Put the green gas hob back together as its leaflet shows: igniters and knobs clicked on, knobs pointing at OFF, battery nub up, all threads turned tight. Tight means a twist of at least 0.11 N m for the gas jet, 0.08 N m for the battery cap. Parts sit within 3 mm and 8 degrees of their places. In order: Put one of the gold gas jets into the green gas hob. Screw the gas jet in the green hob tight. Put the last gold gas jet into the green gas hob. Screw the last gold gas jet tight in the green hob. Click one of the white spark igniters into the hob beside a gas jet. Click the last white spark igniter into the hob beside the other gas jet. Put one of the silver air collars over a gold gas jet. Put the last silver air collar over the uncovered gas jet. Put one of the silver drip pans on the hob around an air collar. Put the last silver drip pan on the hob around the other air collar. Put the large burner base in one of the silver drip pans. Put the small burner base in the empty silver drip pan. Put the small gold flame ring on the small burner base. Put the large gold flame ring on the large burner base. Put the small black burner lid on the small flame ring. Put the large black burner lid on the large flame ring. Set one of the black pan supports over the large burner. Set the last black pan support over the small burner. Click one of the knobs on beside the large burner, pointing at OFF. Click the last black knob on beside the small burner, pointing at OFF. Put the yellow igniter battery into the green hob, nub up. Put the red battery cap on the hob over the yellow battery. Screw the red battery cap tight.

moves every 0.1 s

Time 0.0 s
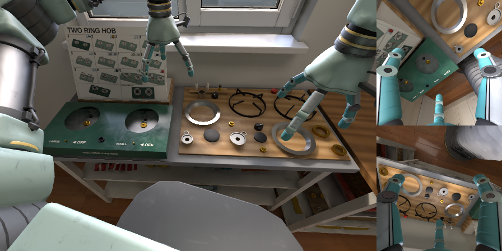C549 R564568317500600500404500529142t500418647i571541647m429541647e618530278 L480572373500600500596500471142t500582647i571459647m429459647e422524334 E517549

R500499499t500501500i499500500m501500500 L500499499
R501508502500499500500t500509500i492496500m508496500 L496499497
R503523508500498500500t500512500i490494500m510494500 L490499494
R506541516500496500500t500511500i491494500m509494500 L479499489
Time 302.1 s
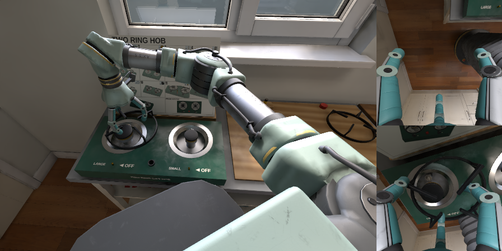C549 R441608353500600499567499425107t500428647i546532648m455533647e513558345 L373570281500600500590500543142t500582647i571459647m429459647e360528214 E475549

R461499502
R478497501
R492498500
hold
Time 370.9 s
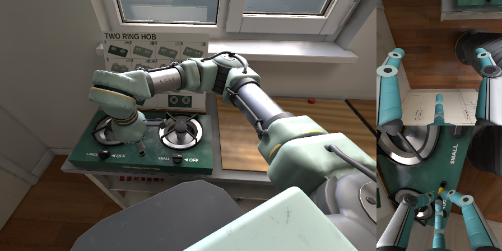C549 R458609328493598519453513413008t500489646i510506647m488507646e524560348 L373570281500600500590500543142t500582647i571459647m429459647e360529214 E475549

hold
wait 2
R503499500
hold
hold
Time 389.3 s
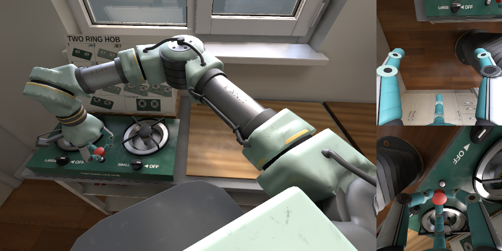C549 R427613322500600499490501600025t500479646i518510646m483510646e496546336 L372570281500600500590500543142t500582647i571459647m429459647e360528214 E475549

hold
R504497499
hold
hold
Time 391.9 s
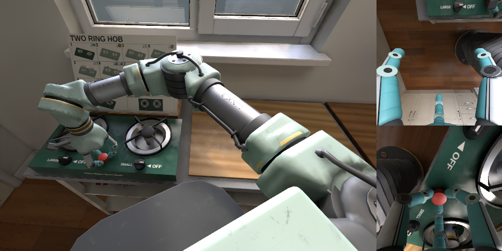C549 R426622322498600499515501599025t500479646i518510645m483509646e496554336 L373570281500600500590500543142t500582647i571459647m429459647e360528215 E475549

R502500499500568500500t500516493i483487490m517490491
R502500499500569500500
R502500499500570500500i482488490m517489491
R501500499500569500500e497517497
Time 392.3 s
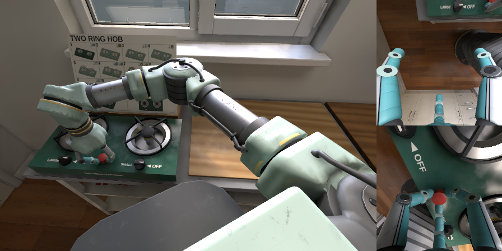C549 R427623322499600501584501555025t500479646i519509646m483510646e496559337 L373570282500600500590500543142t500582647i571459647m429459647e360528215 E475549

R501500499501569500500
R501500499500569500500
R501500499500569500500
R501500500500570500500e494518494
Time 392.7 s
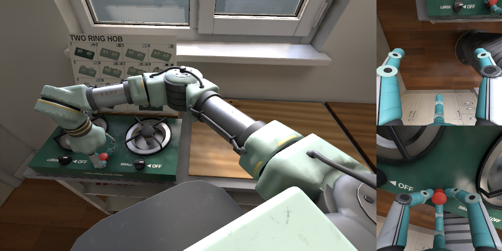C549 R426622322499600501596501473025t500479646i519510646m483510646e496564336 L373570282500600500590500543142t500582647i571459647m429459647e360528215 E475549

R501500500500569499500
R501500500500569499500
R501500500500569500500
R501500500500568500500
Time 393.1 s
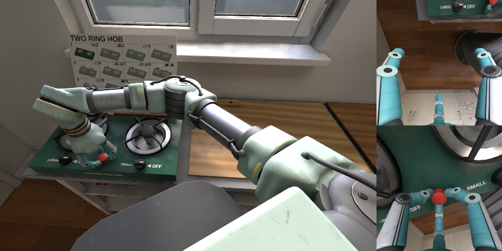C549 R426623322501600501544500410025t500479646i519510646m483510646e495570334 L373570282500600500590500543142t500582647i571459647m429459647e360528215 E475549

R501500500500567500500
R501500500500566500500e497507496
R502500500500566500500e497503498
R502500501500566500500t501516492i481489490m516488491
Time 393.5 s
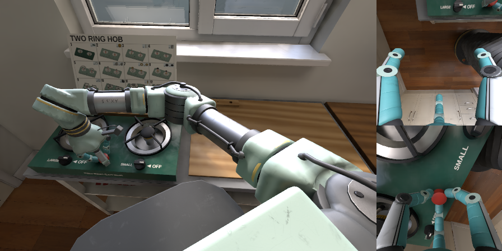C549 R426623322501600500464500407025t500479646i519510646m483510646e494573333 L373570282500600500590500543142t500582647i571459647m429459647e360528215 E475549

R502500501500566500500e498505498
R502500500500566500500e499505498
R502500500500566500500e499502499
R502500500500552500500
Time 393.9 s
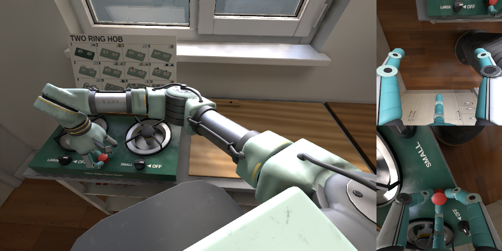C549 R426623322501600499407500462025t500479646i518510646m483510646e495574333 L373570282500600500590500543142t500582647i571459647m429459647e360528215 E475549

R502500500500530500500
hold
hold
hold
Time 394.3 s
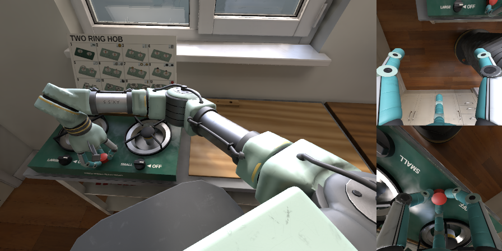C549 R426623322500600499401500487025t500479646i518510646m483510646e495575333 L373570282500600500590500543142t500582647i571459647m429459647e360528215 E475549

R502500500499499500500t501511495i487491493m512492494
R502499500499494500500t500503499i496497499m504497499e499494501
R502498500500476500500t500499500i501500500m499500500e500481505
R502497500500457501500t500498500i502501500m498501500
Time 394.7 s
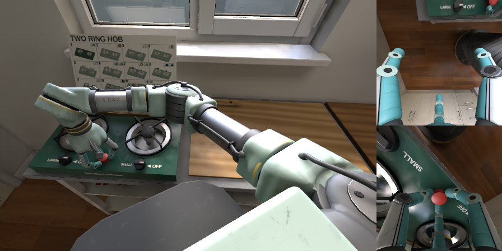C549 R426623322501600499404500471028t500478646i520511646m482510647e495573333 L373570282500600500590500543142t500582647i571459647m429459647e360528215 E475549

R502496499500442501500t500497500i502501500m498502500
R502495499499437501500t500497500i502501500m497502500
R502496499500435501500t500498500
R502497499500435501500t500499500m497502500
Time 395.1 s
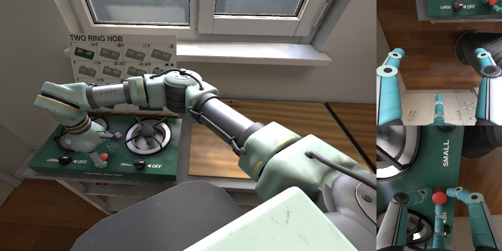C549 R426622322501600499452499413034t500475646i522513646m479512647e496565335 L373570281500600500590500543142t500582647i571459647m429459647e360528215 E475549

R501498499500435501500t500499500i501501500
R501498499500435501500t500498500i501501500
R501499500500435501500i501501500
R502498500500434501500
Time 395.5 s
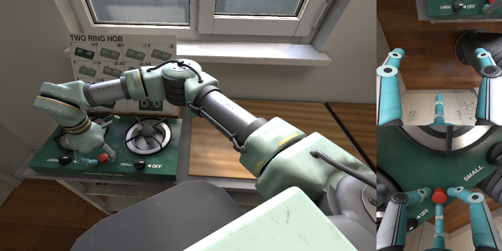C549 R426622322500600499530499405038t500473646i523514646m477513647e495559336 L373570281500600500590500543142t500582647i571459647m429459647e360528215 E475549

R502499499500434500500i501500500
R501498499500435501500
R501499499500435501500
R501498500499435501500e499492499
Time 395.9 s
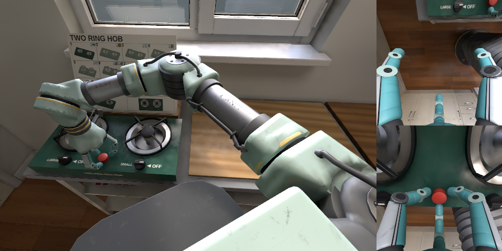C549 R426622322500600500590500456038t500473646i524513646m477513647e495553336 L373570281500600500590500543142t500582647i571459647m429459647e360528215 E475549

R502498499500434500500
R501498499500435500500
R501499499500434501500
R502499499500435501500
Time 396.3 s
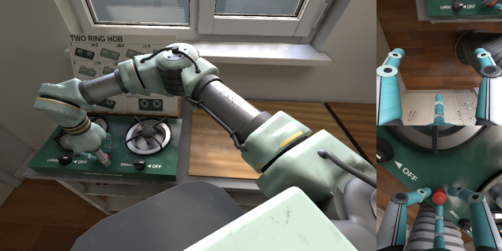C549 R426622322500600500593500535038t500473646i524513646m477513647e494550335 L373570281500600500590500543142t500582647i571459647m429459647e360528215 E475549

R502498500500435501500
R502498500500435500500
R501499500500434500500
R501499499500434500500e498498498
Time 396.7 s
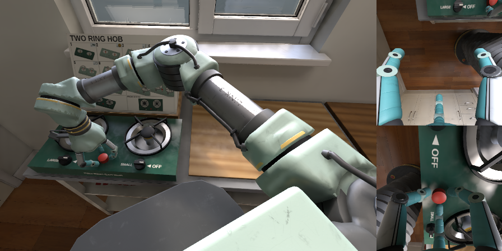C549 R426622322500600500539500592038t500473646i524513646m477513647e494546335 L373570281500600500590500543142t500582647i571459647m429459647e360528214 E475549

R501499499500435501500
R502499499500435500500
R502500500500435500500
R502500500500438500500
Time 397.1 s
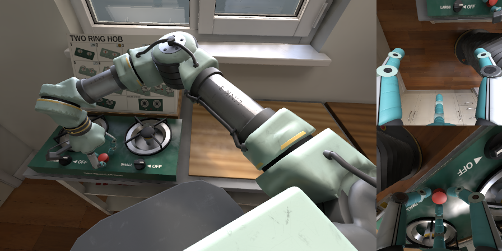C549 R426622322500600500460500592038t500473646i524513646m477513647e494544334 L373570281500600500590500543142t500582647i571459647m429459647e360528214 E475549

R501500500500457500500
R501499499500478500500
hold
hold
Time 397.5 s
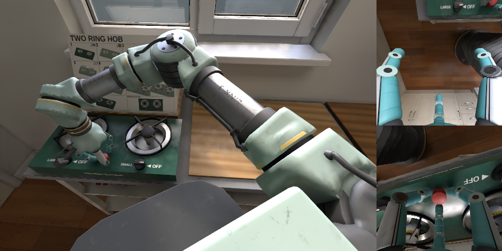C549 R426622322500600500436500576038t500473646i524513646m477513647e493543334 L373570281500600500590500543142t500582647i571459647m429459647e360528215 E475549

hold
R502499499500502500500t500504501i496498500m505497500
R502499499500503500500
R502499499500504500500t500505500i496498500m505497500
R501498500500507500500t500506500i496498500m505497500
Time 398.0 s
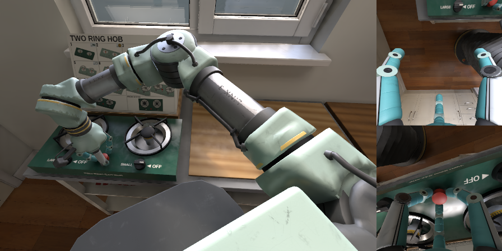C549 R426622322500600500438500578030t500477647i521512647m481511647e493543334 L373570281500600500590500543142t500582647i571459647m429459647e360528215 E475549

R501498500500524501500t500506500i499500500m501500500
R501499499500544501500t500502499i497499499m504498498
R501499499500559501500t500507496i490495496m510494495
R501499500500566500500t500511494i484492492m516490491
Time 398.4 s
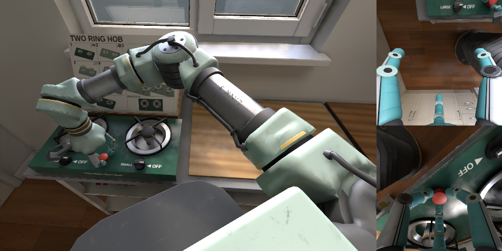C549 R426622322500600500477500597027t500479647i520511647m482511647e494545334 L373570282500600500590500543142t500582647i571459647m429459647e360528215 E475549

R501498500500569500500t500513494i483491491m517489491
R501498500500570500500m517490491e499513501
R501498499500570500500
R502498499500569500500i485492492m517491491
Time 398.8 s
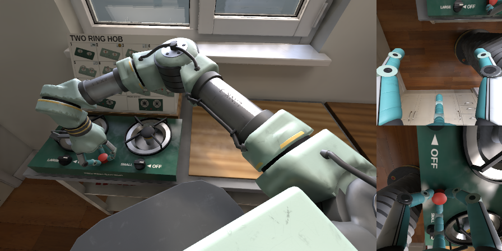C549 R426623322500600500559500581025t500480646i519510646m482510646e494548335 L373570281500600500590500543142t500582647i571459647m429459647e360528215 E475549

R502498500500569500500
R501498500501569500500
R501498500501570500500
R501498500501570500500
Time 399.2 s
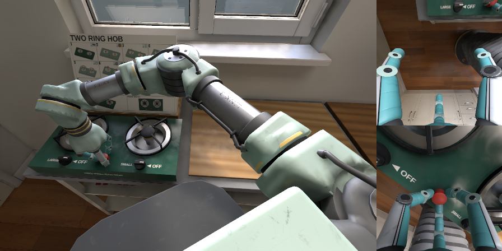C549 R426623322500600500600500509025t500480646i519510646m482510646e495551335 L373570281500600500590500543142t500582647i571459647m429459647e360528215 E475549

R502498500500570500500
R502498500500569500500e501516500
R502498500500569500500
R502498500500569500500
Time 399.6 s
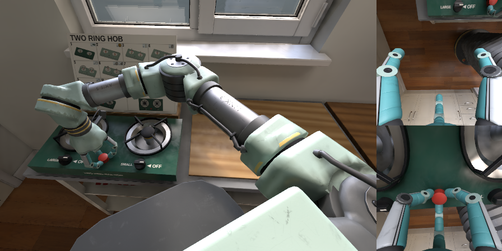C549 R426622322500600500571500430025t500480646i519510646m482510646e495556336 L373570282500600500590500543142t500582647i571459647m429459647e360528215 E475549

R502498500500570500500
R502498499500570500500
R502498499500570500500
R502498499500569500500
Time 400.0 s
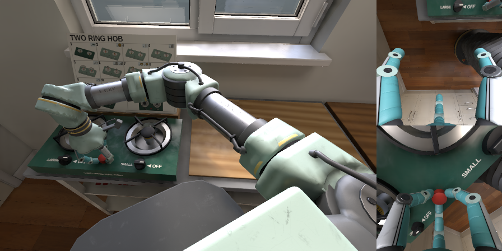C549 R426623322500600500493500400025t500480646i519510646m482510646e496561336 L373570281500600500590500543142t500582647i571459647m429459647e360528215 E475549

R502498499500569500500e499518497
R502498499500569500500
R502498499500569499500
R502498499500569499500
